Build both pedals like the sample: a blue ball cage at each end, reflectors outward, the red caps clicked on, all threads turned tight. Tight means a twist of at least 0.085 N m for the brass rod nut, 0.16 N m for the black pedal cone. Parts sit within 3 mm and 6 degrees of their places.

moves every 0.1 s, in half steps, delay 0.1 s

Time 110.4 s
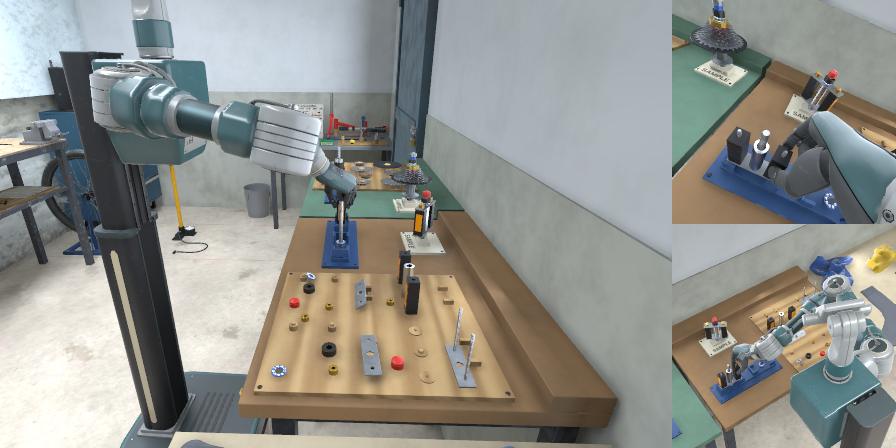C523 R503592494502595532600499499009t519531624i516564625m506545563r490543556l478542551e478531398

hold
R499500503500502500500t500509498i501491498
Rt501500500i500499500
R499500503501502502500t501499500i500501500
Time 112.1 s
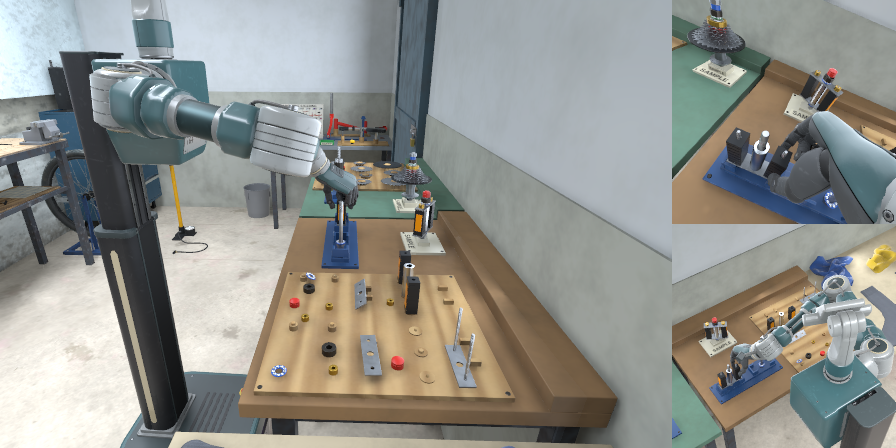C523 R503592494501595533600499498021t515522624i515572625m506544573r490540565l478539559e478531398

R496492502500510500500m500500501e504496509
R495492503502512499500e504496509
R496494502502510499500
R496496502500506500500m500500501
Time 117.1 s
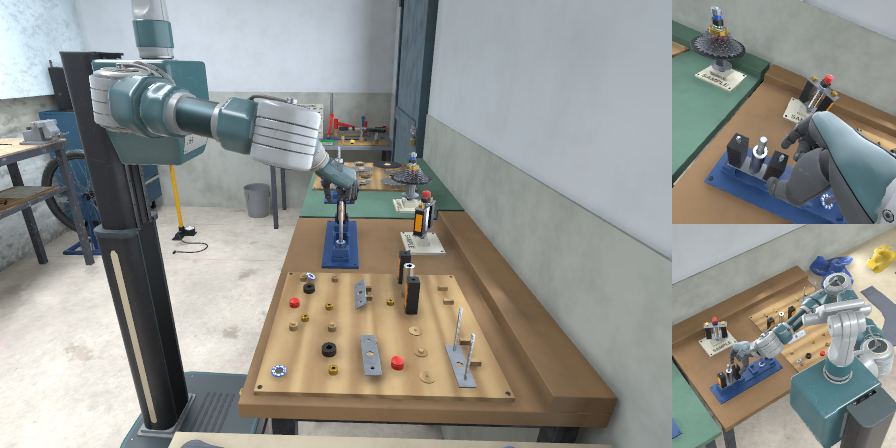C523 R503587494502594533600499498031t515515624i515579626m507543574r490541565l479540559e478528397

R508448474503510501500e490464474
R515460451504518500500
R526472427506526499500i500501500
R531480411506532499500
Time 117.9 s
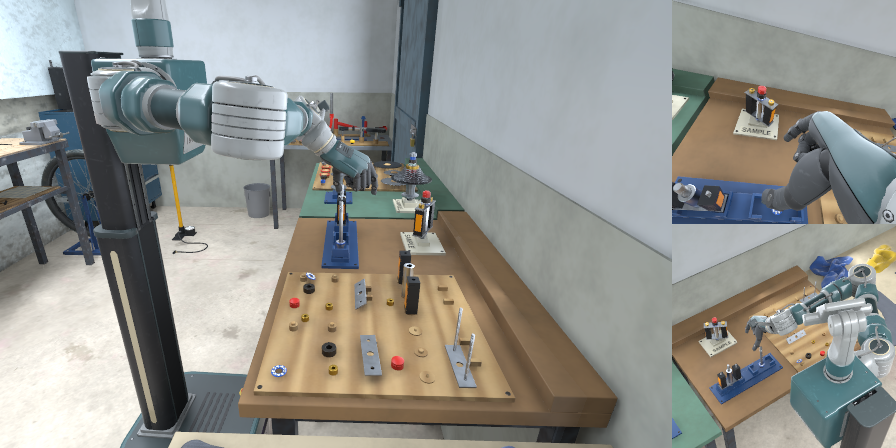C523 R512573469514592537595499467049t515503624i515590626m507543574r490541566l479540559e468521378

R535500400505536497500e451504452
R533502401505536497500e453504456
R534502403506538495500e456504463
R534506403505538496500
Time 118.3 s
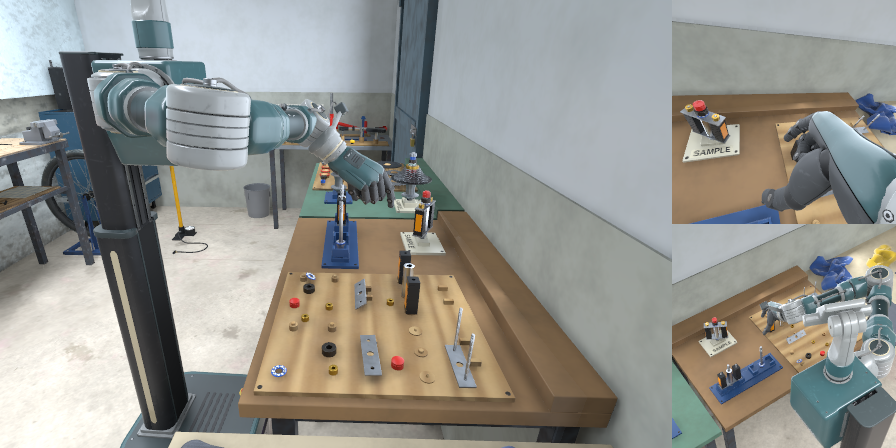C523 R520573448525590536583499444049t515503624i515590626m507543574r490541566l479540559e458521368

R536504402504536494500
R534510403504536494500
R533510403504536494500e468506478
R535510404504536494500e475504483
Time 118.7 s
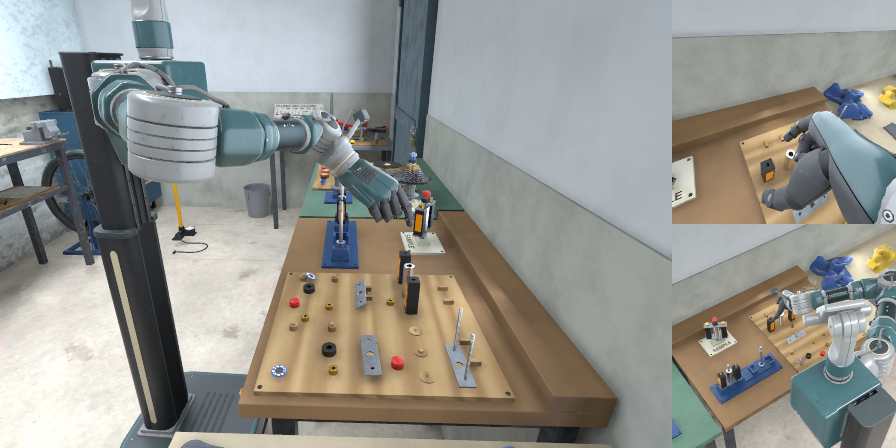C523 R528575427538587531566499424049t515503624i515590626m507543574r490541566l479540559e450524361

R535510404504536494500e482502489
R535512404504536494500e485510491
R535512404501536493500e491508495
R533516405501536493500e497506499
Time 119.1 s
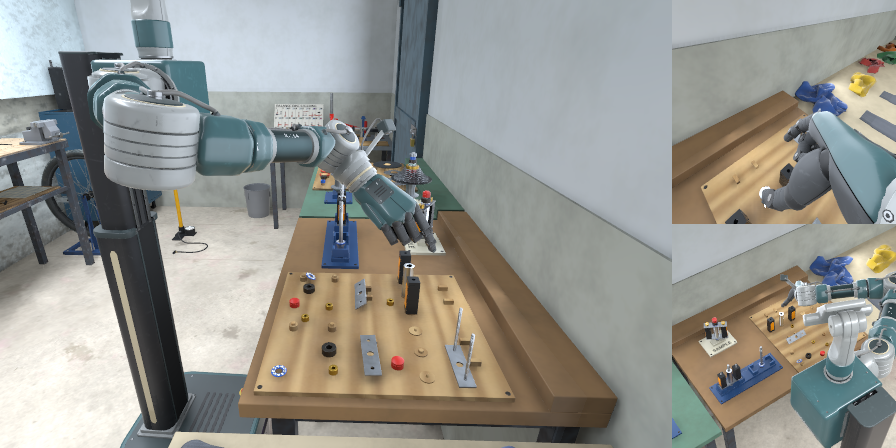C523 R536577406548585523544500410049t515503624i515590626m507543574r490541566l479540559e445524359

R533518405501536493500
R533520405501536493500
R533524410501536493500
R531528415501534493500
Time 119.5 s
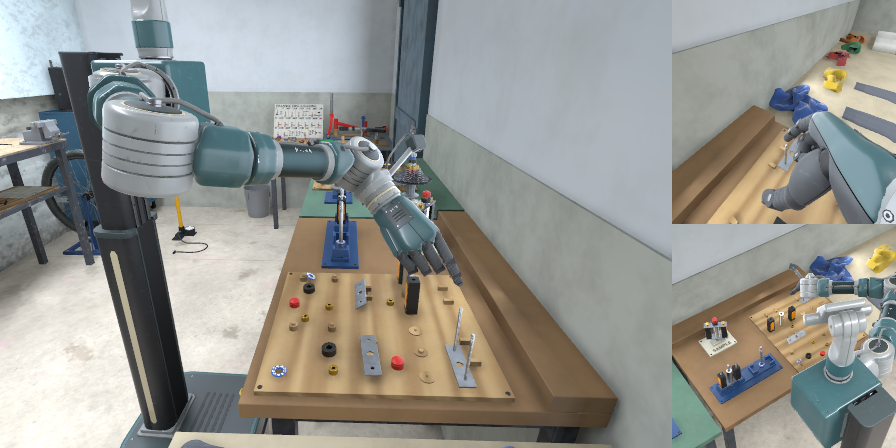C523 R544581385557582511520499402049t515503624i515590626m507543574r490541566l479540559e445526359

R527534430499528494500
R520538447498520496500e517514514
R511534471498512496500
R503528488499506498500
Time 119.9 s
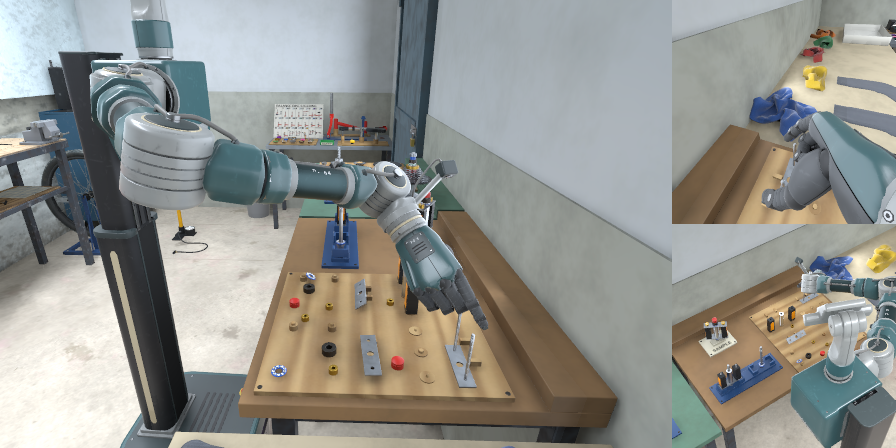C523 R550588369561580499500499400049t515503624i515590626m507543574r490541566l479540559e448530361

R497518499
hold
hold
hold
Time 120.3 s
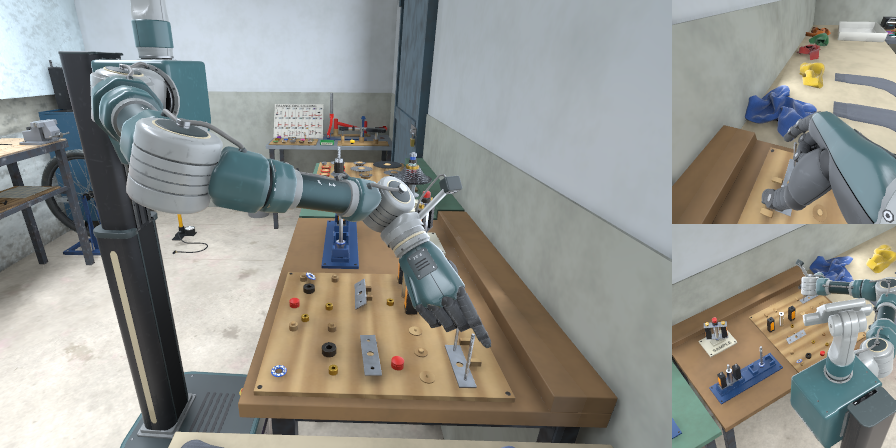C523 R551592367561579498497499400049t515503624i515590626m507543574r490541566l479540559e449532362

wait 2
R499502503
R499508503
R499510503
R498510501499502498500
R498510501
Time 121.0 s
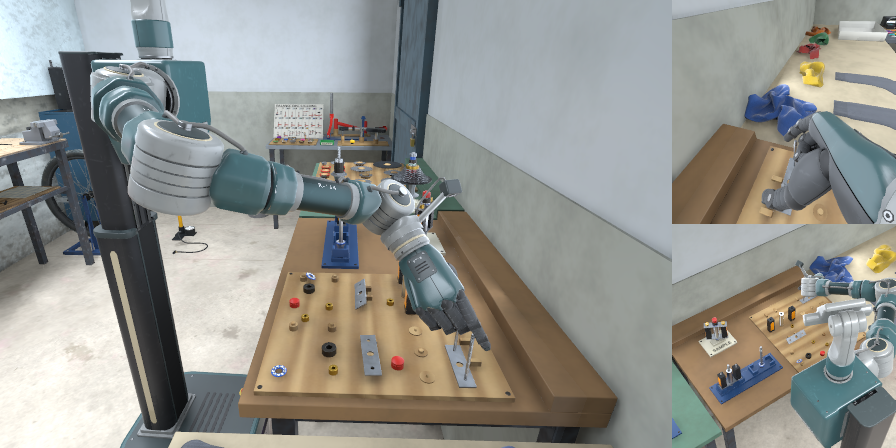C523 R551594367561579497497499400049t515503624i515590626m507543574r490541566l479540559e450532363

R496510502500500500500
R497510503
R497510503
R499510503
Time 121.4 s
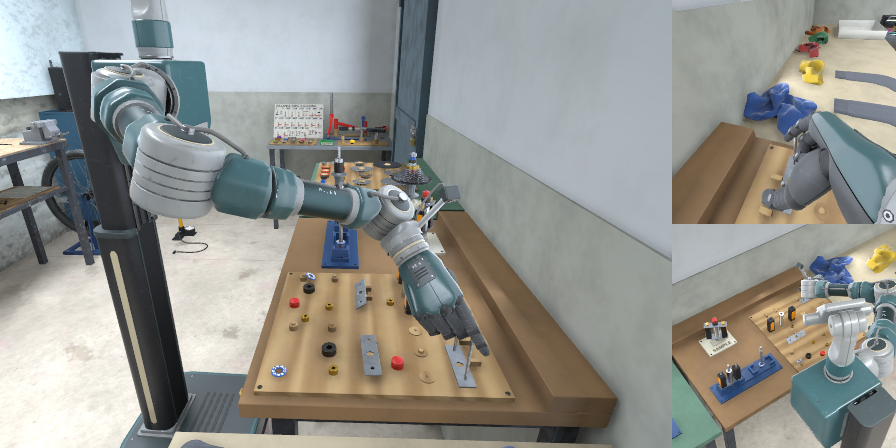C523 R551596367561579497497499400049t515503624i515590626m507543574r490541566l479540559e450534363

R498510501
R498510501
R499510503
R499510503
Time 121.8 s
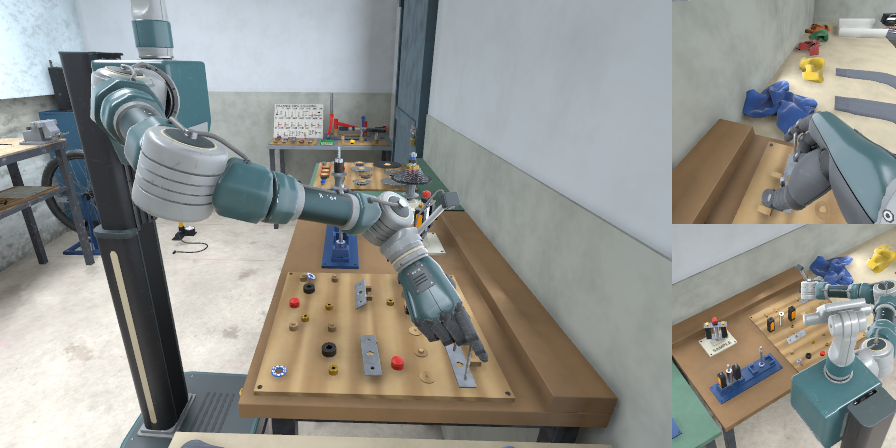C523 R551599367561579497497499400049t515503624i515590626m507543574r490541566l479540559e450535364

R497510503
R496510502
R496510502
R499506503
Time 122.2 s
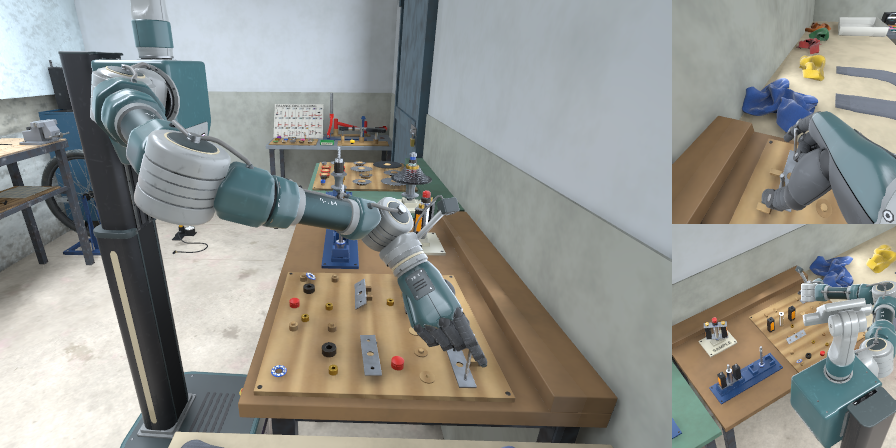C523 R551601367561579497497499400049t515503624i515590626m507543574r490541566l479540559e451536364

R499502503
R499500503
hold
hold
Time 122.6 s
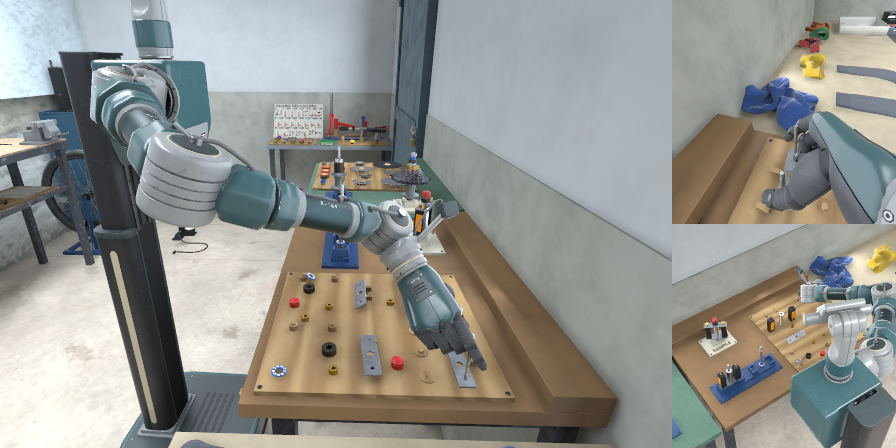C523 R551603367561579497497499400049t515503624i515590626m507543574r490541566l479540559e451537364

Rt500503500
Rt500506500i500497500
hold
Rt500505500i500497500
Rt500504500i500497500
Rt500504500i500497500
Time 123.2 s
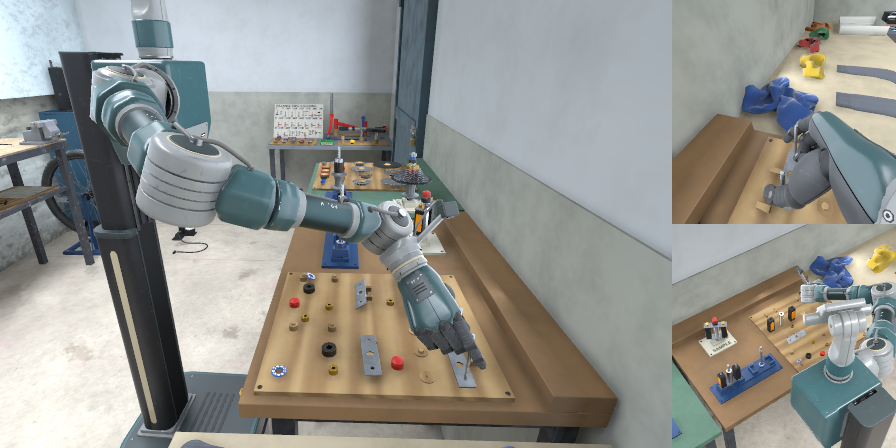C523 R551603367561579497497499400042t515509624i515588626m507543574r490541566l479540559e451537364

Rt500504500i500497500
Ri500496500
Rt500503500
Rt500506500i500494500m500500499
Rt501515499i501487499m500500497r500500497l500500498
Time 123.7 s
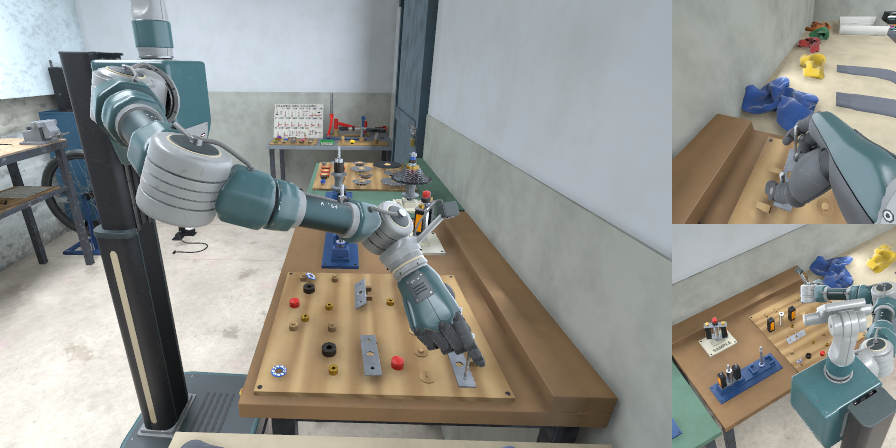C523 R551603367561579497497499400035t515513624i515583626m507543574r490541566l479540559e451537364

Rt502522496i502479497
Rm500500497r500500497l501500497
Rt502523495i502479496m500500497r500500497
Ri501480497m500500497l501501498
Rm500500497r500500497l500500498
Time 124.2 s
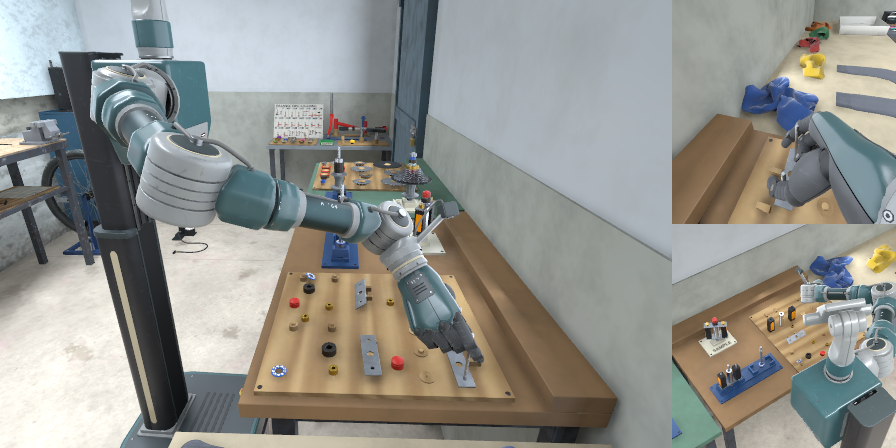C523 R551603367561579497497499400026t515519623i517577624m507543569r490541561l479540556e451537364

hold
Ri501482498m500500497r500501497l500500498
hold
Rm500500497r500501498l500501498
R498496501
hold
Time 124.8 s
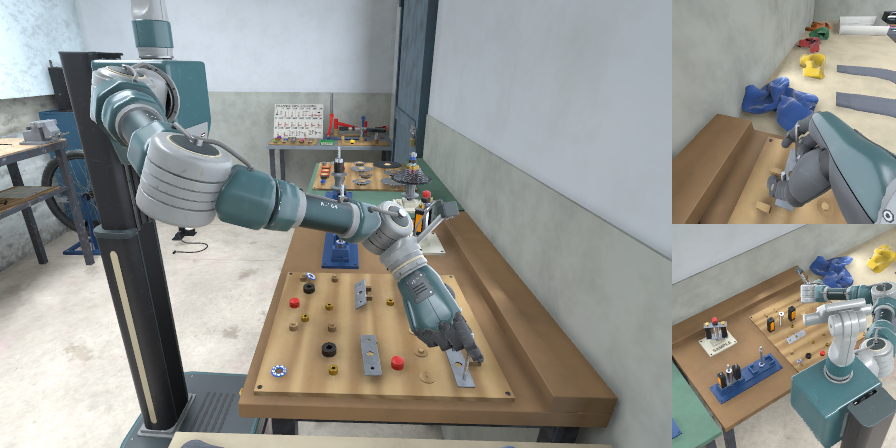C523 R551603367561579497497499400026t515519623i516577624m507543565r490542558l479540553e451537364

Rm500501499r500501499l500501499
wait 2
R497478503e501488497
R494456507500496500500e493478490
R489432518500486500500e479468479
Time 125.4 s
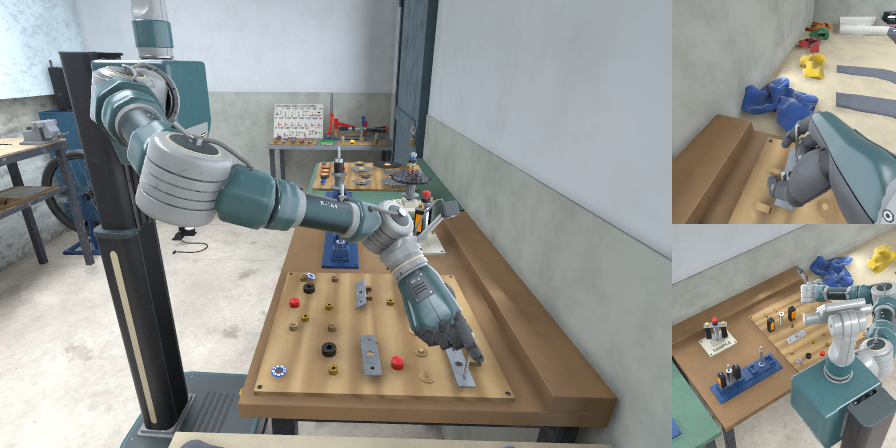C523 R551601367561579497497499400027t515519623i516577624m507544563r490543556l478542551e451536364

R479422532500472500500e461466467
R470422549500452500500e440460457
R463430563500438500500
R458444572499430498500
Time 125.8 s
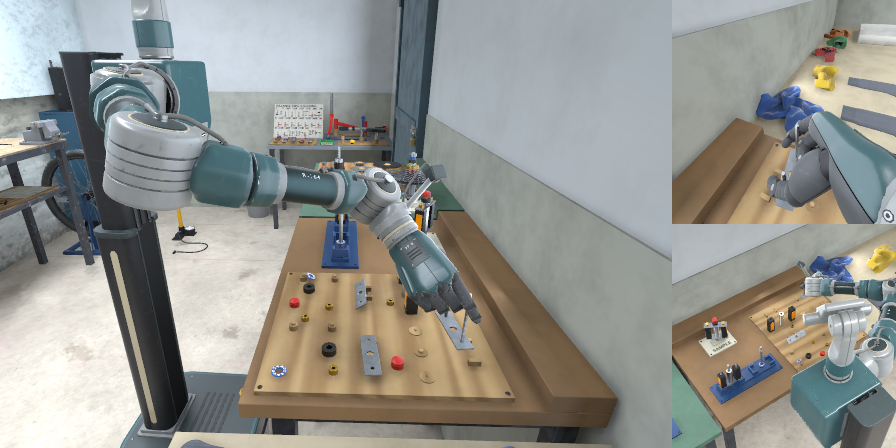C523 R547587373561579509516499401027t515519623i516577624m507544563r490543556l478542551e443528358

R460454576499428498500
R460462576500428500500
R461466578500428500500
R461472578500428500500e463480486
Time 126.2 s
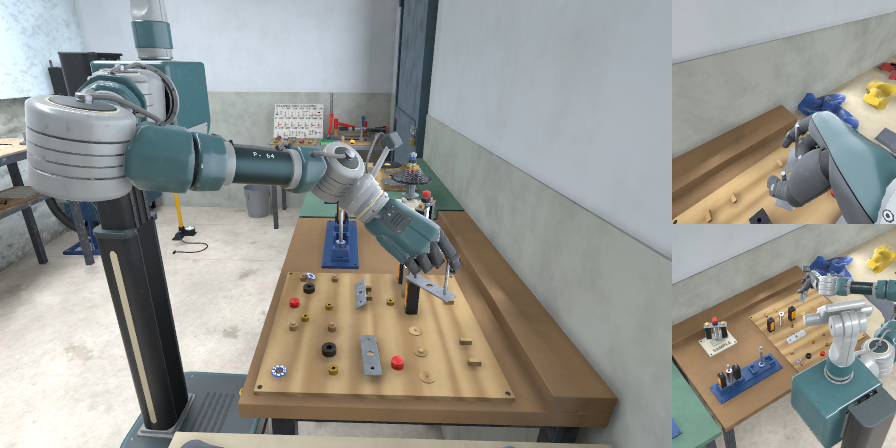C523 R539577389549579537561499421027t515519623i516577624m507544563r490543556l478542551e429524351

R463474577501428502500e478476490
R464476574503430501500
R467478572502432499500
R467480572502434499500
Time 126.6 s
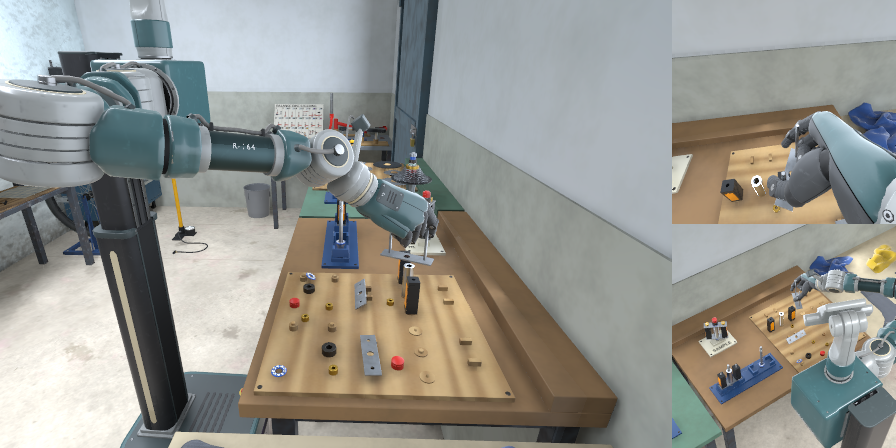C523 R530572405524579556592500461027t515519623i516577624m507544563r490543556l478542551e424520349

R468482574500434500500
R467482577500432500500
R464482580500430500500
R463482583502428499500
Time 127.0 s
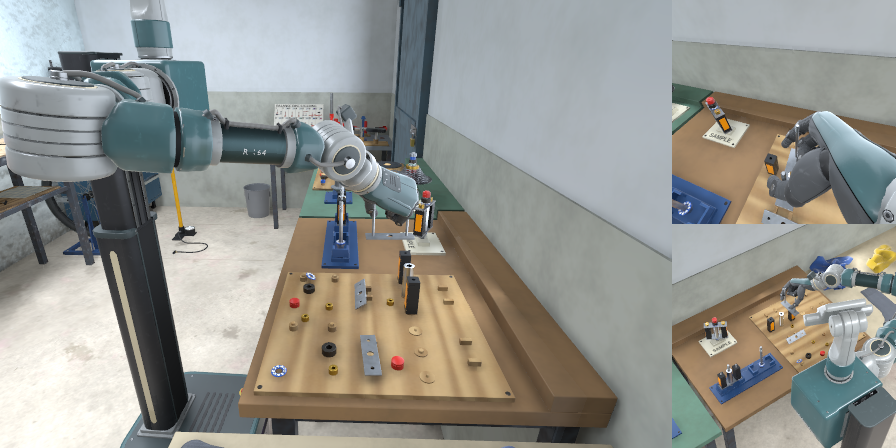C523 R523568420496579561600500507027t515519623i516577624m507544563r490543556l478542551e428519351

R462484586502428499500
R462486586502428499500e574510536
R462488586500428500500e580506545
R461490586500428500500e584508554
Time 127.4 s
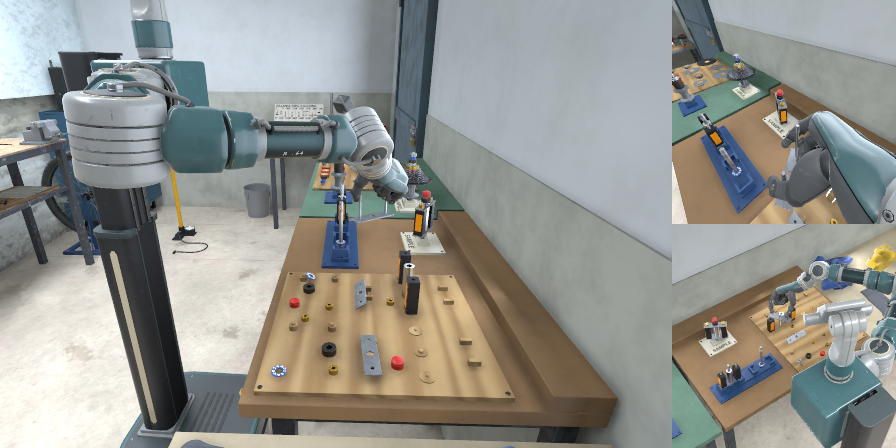C523 R514566437466579552584500555027t515519623i516577624m507544563r490543556l478542551e441522356

R461492586500428500500e583510561
R461494586500430500500e583512570
R460498585500432500500e583510579
R463500577500438500500e574508580
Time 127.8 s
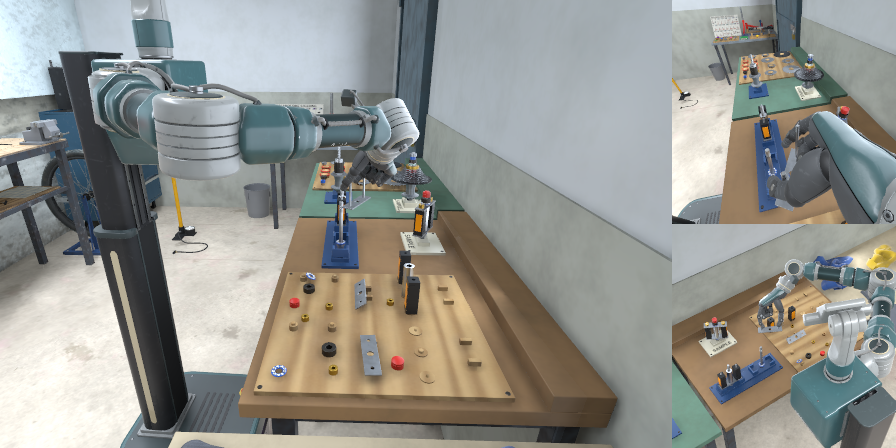C523 R506564453445579528546500589027t515519623i516577624m507544563r490543556l478542551e458524369

R468504565500446500500e560504573
R476508548500462500500e541506556
R485516529500478500500
R491514513500490500500
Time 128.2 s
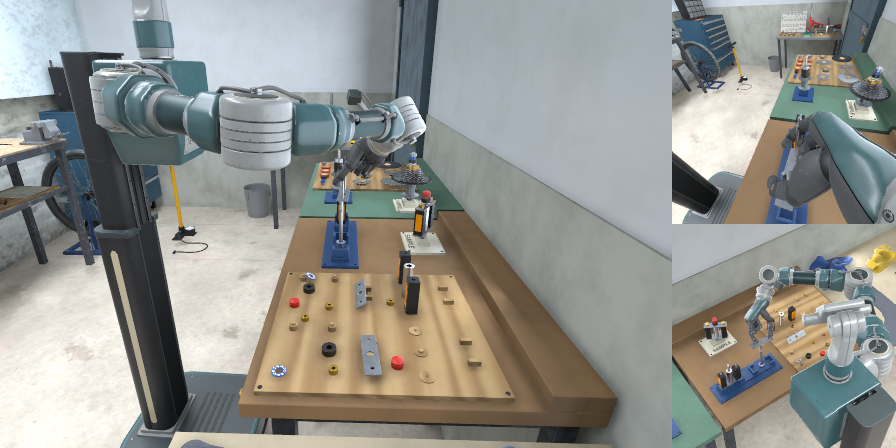C523 R500565466438579505509500600027t515519623i516577624m507544563r490543556l478542551e471525383

hold
hold
R499500503
hold
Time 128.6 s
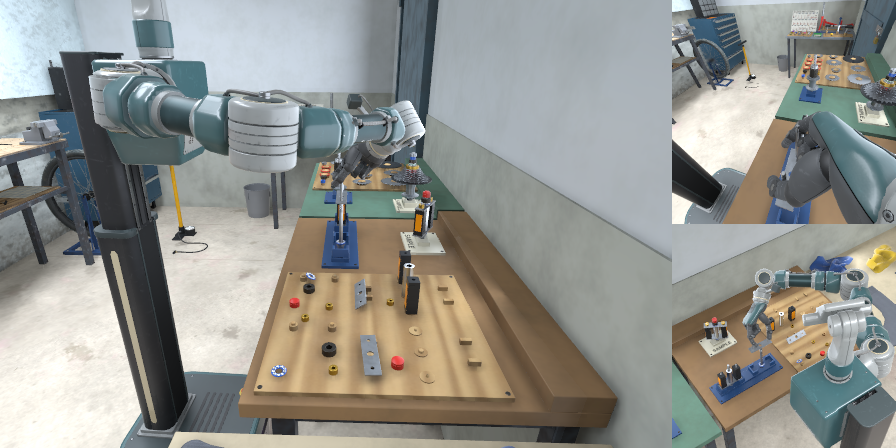C523 R499567467438578502504500600027t515519623i516577624m507544563r490543556l478542551e472526385

R498502501
R497504499498498501500
R497506499
R498508501498498501500
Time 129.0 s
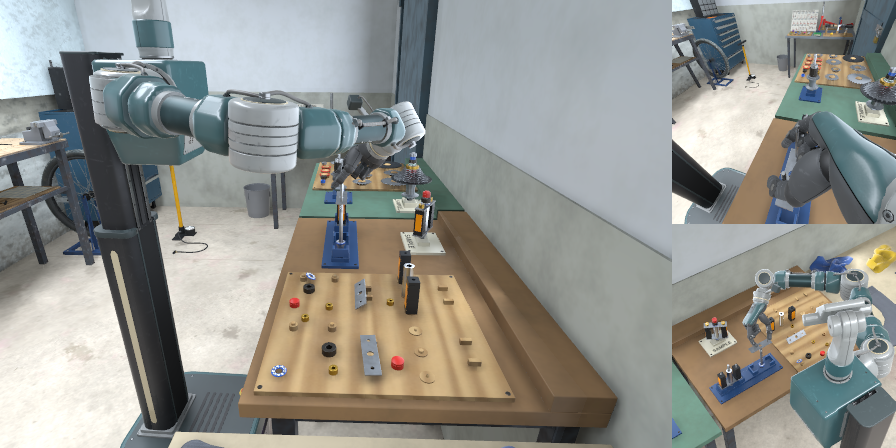C523 R499567467438578502504501600027t515519623i516577624m507544563r490543556l478542551e472526385

R499510503
R497508503
R497506503t503521496m500501500
R498508501
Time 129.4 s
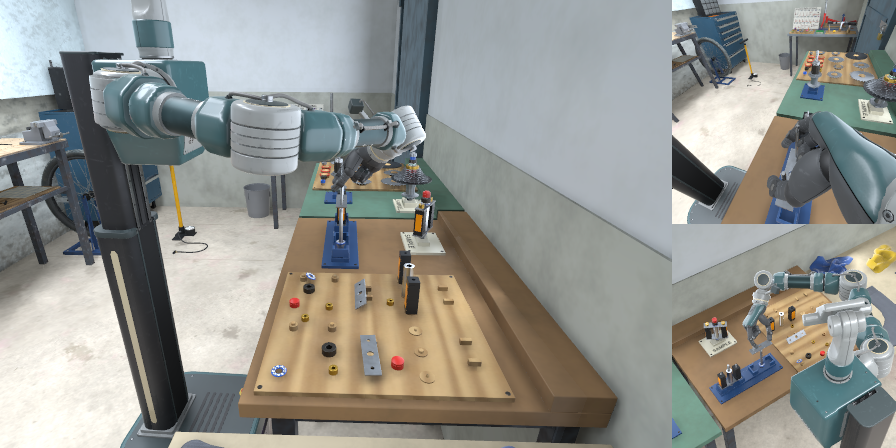C523 R499569467437578501503501600027t515519623i516577624m507544563r490543556l478542551e473527386

R498508501
hold
hold
R497500503
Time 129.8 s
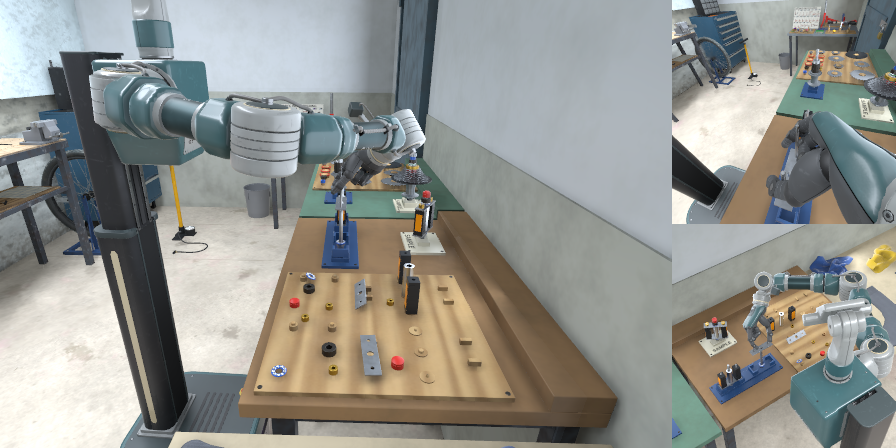C523 R499571466437578501503501600027t517519623i516577624m507545563r490543556l478542551e473528386

R499514503
R499530503
R498546501
R496556502
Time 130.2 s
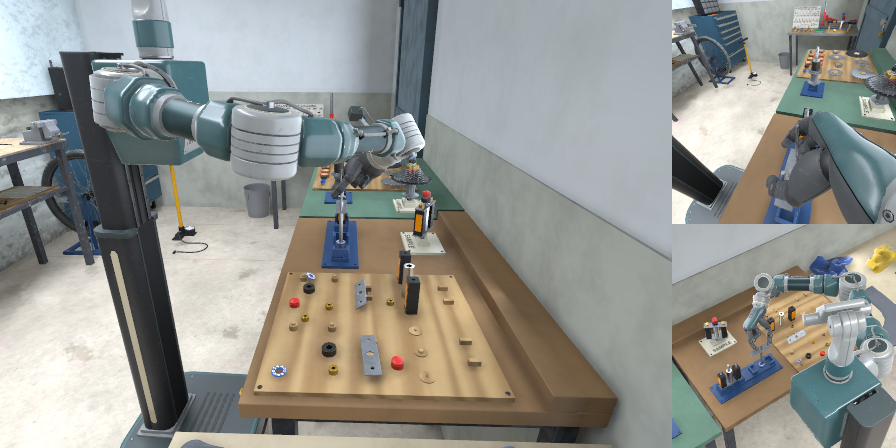C523 R499574467437578501503501600027t517519623i516577624m507545563r490543556l478542551e473530386

R496560502e502526510
R499560503e503522512
R499556503
R497552503
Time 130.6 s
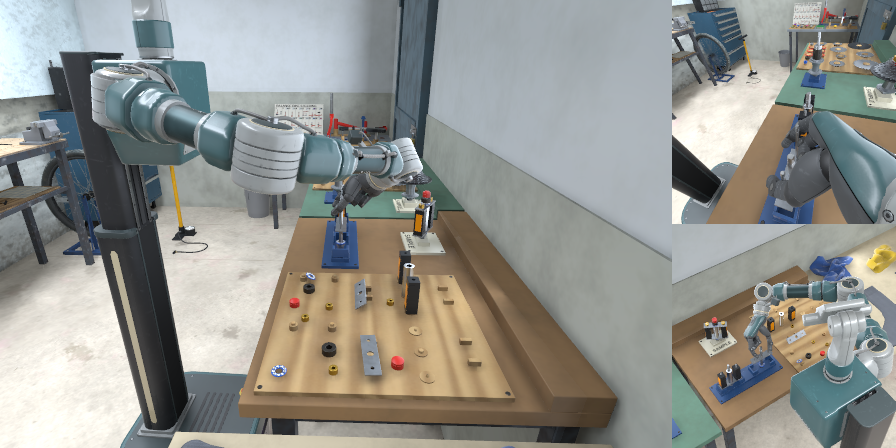C523 R499586466437578501503501600027t517519623i516577624m507545563r490543556l478542551e473535388

R498540501
R498528501t501521496
R498514501
hold
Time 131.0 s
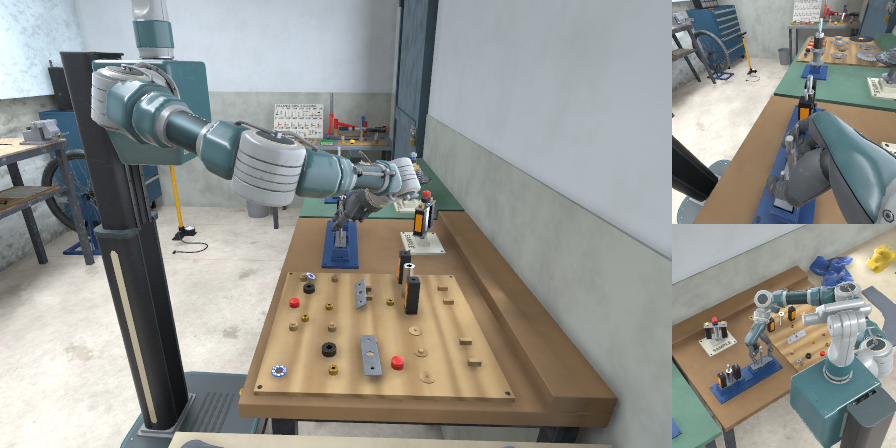C523 R499595466437578501503501600027t517519623i516577624m507545563r490543556l478542551e472540389

hold
Rt500510499i500490500
R499498503498502501500t501500500i500499500
Rt500499500i500501500
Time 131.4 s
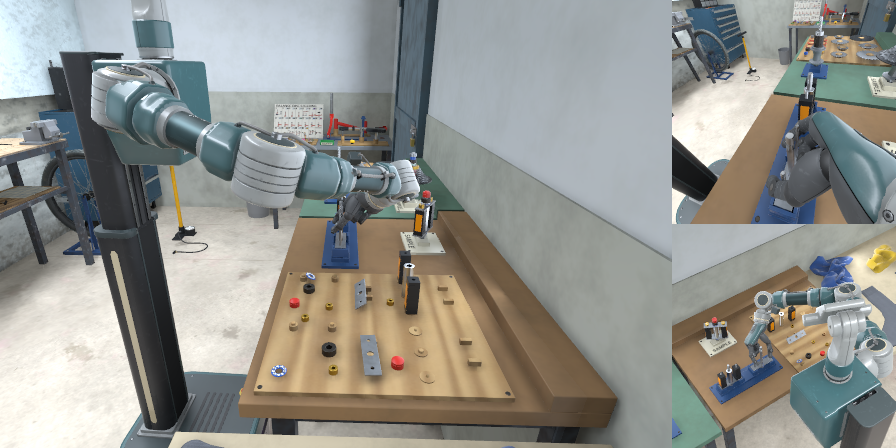C523 R499596466437578501503501600028t516519623i516578624m507545563r490543556l478542551e472540389

hold
Rt500499500i500501500
Rt500499500i500501500
Rt500491501i500508501m500499504r500499502l501498502
Rt499488501i500511501m500499506r500498506l500499503
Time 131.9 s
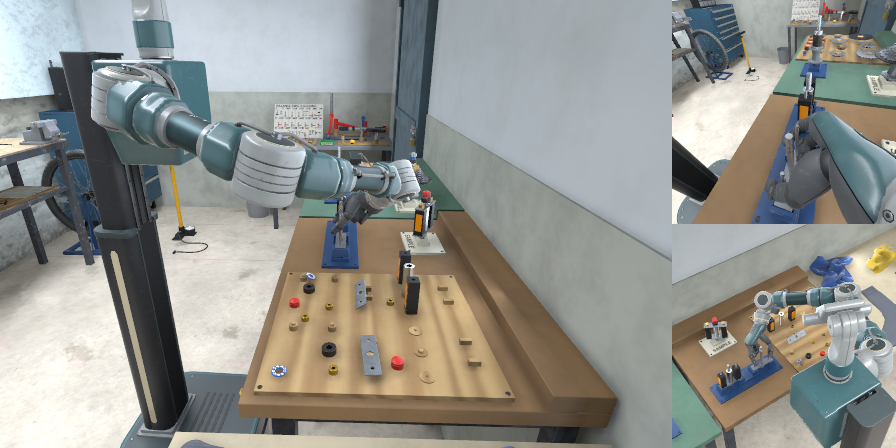C523 R499595466437578501504502600034t516515623i516581624m507545563r490543556l478542551e472540390

Rt499489501m500500506l500498506
Rt499496500i499502500m500500506
R496498502m500499505r500500502l500500503
R496482502i500498500r500500502l501500502
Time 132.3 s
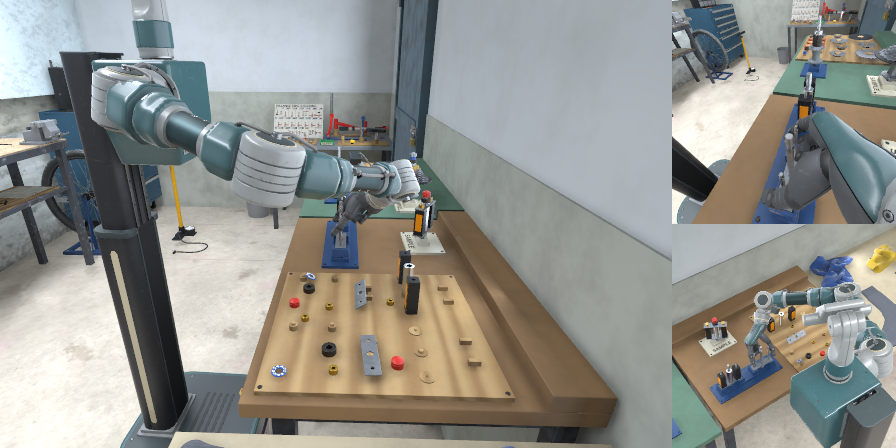C523 R499595466437578501504502600050t515503624i515592625m507544570r490540562l478539557e472540389

R499464503m500500502r500500502
R499444503i500499500r500500502
R496438502r500500502l500500501e502466490
R496444502
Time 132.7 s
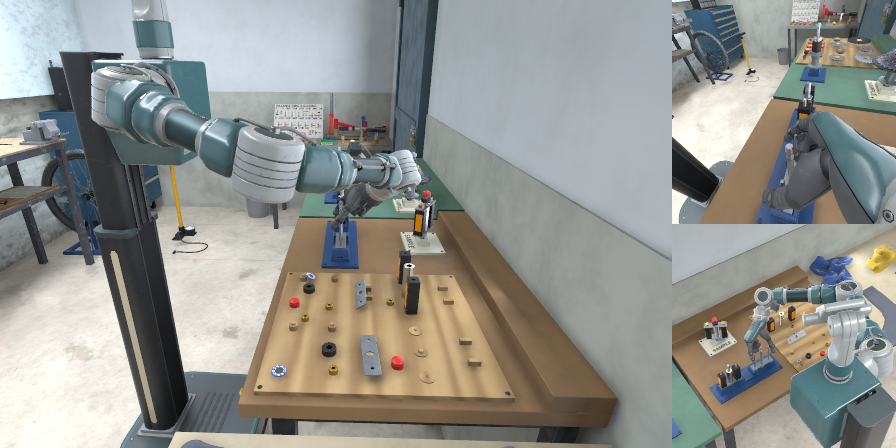C523 R499589466437578501504502600048t515504624i515590625m507544574r490540565l479539559e472537388

R497458503
R499478503
hold
hold
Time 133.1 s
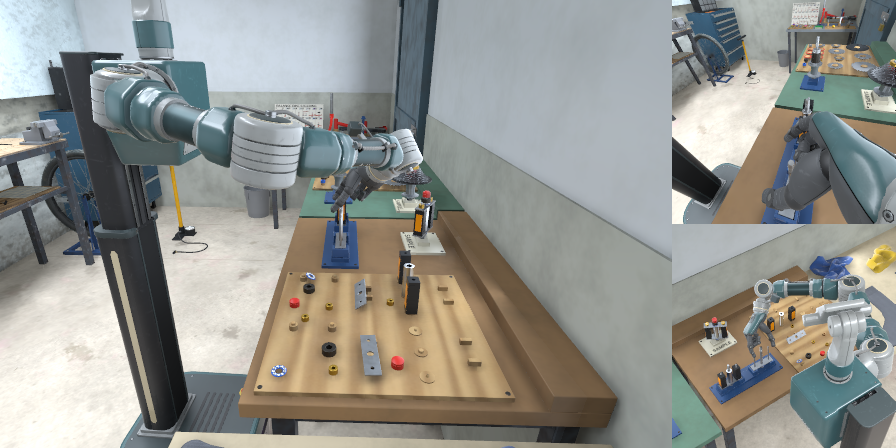C523 R499580467437578501504502600048t515504624i515590625m507544574r490540566l479539560e473532387

hold
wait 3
R496502502
hold
hold
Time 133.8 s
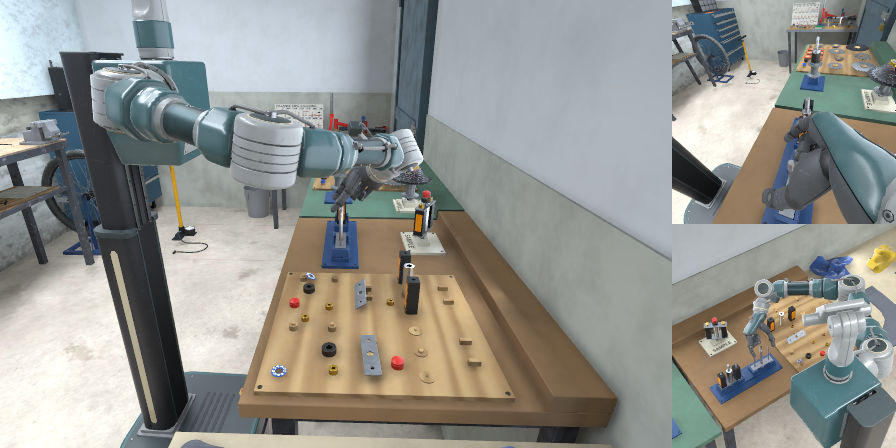C523 R499580466437578501504502600048t515504624i515590625m507544574r490540566l479539560e473532387

R499498503
hold
R499490503t500506500i500495500
R500472500499502498500t500512500i500489500
R505452491500508496500t500512500i500488500
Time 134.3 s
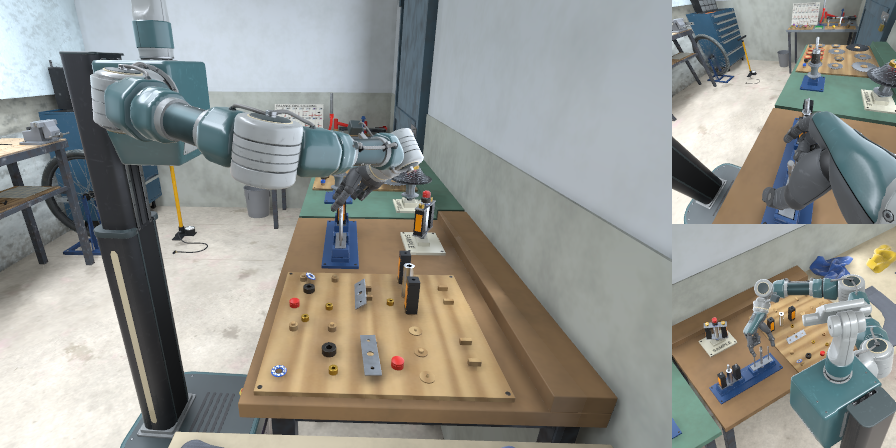C523 R499579466437578501504502600043t515507624i515586625m507544574r490540566l479539560e473532387

R512438479499514494500t500511500i500488500
R524436460498524490500t500509500i500495500e473458455
R536444444498536486500t500503500i500495500
R546460428496546482500t500502500i500496500
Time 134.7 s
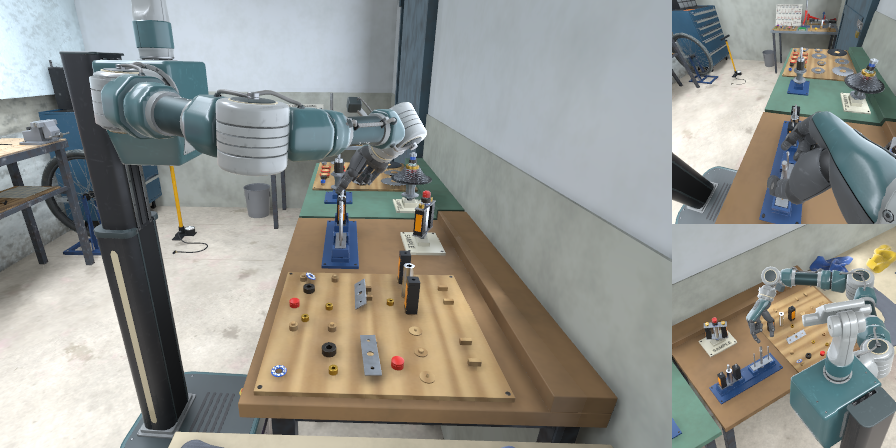C523 R503567461443581508517502598024t515521624i515574625m507544574r490540566l479539560e469526381

R551476419495552480500t500499500i500498500
R554492418493556479500t501506499i501493499m500500499r500500499l500500499
R554504418488556479500t500501500i500499500m499500500r499500500l501500500e443482447
R555516419486554480500t500504499i500495499e448482458
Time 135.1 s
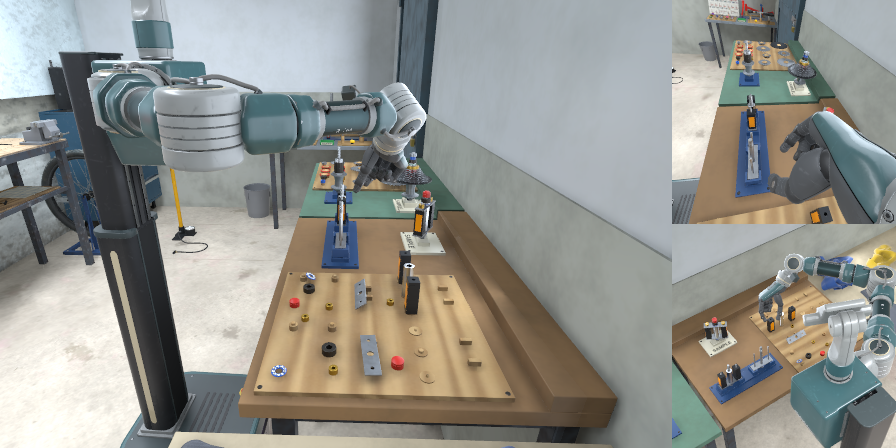C523 R515564444461589523553501585018t515523624i516568625m507544574r490540565l478539559e457521367

R554524422484554481500t500499500i500502500m500500501r500500501
R552538426484552485500i500502500
R549546429483550488500t500499501
R544558438484544490500
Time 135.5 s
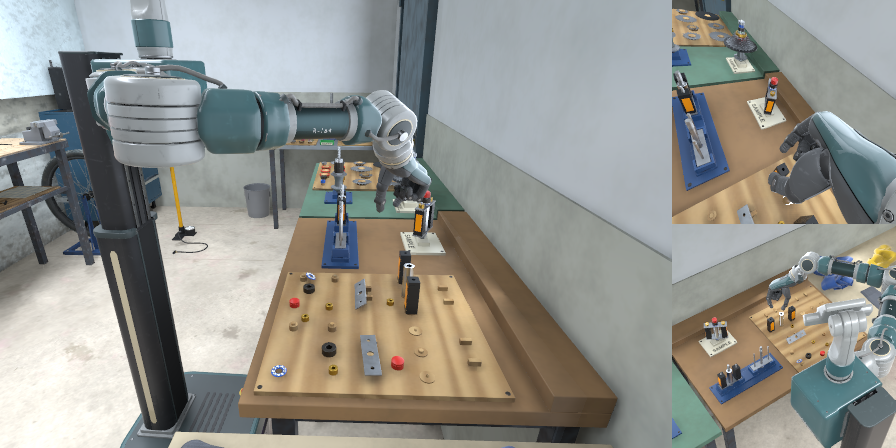C523 R527570428481595525581501559019t515523624i516570625m506544574r490540566l479539560e448518360

R537570447487538491500
R527574463488528492500e503510501
R515570480491516495500e506510504
R506556493495508498500
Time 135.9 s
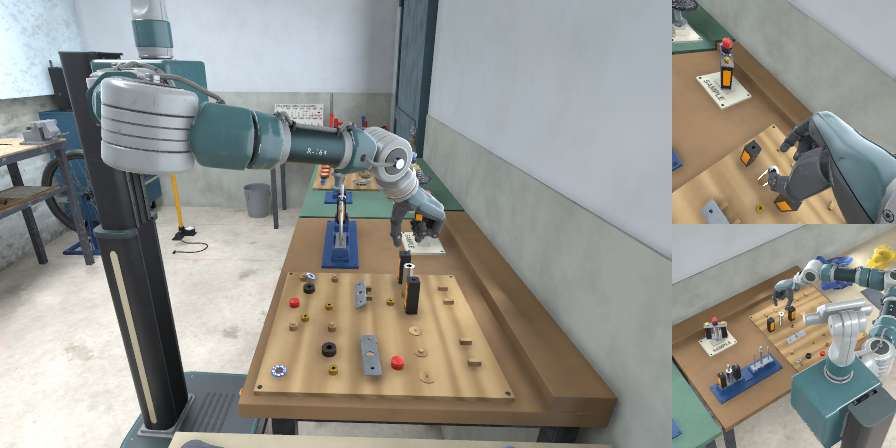C523 R535584417492598519593500538019t515523625i516570625m506544574r490540566l479539560e446520359

R501544497
R498526501
hold
hold
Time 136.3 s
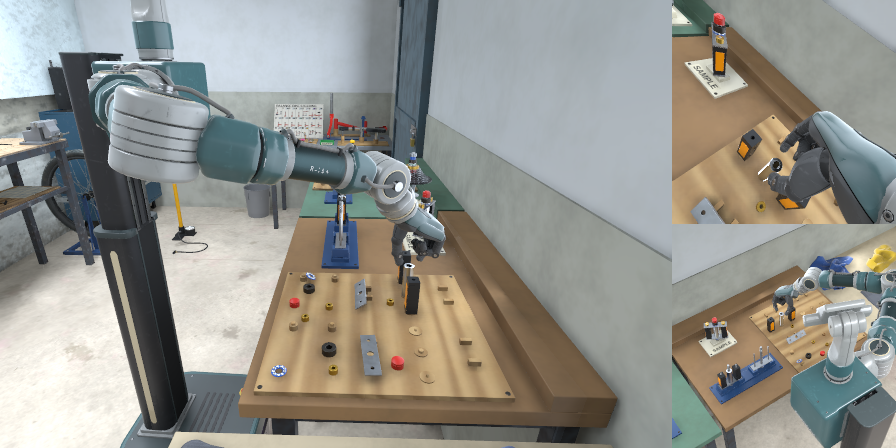C523 R536592416493598518593500536019t515523625i516570625m506544574r490540566l479539560e447522360

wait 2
R498500501
R498504501
R497508503
R497510503
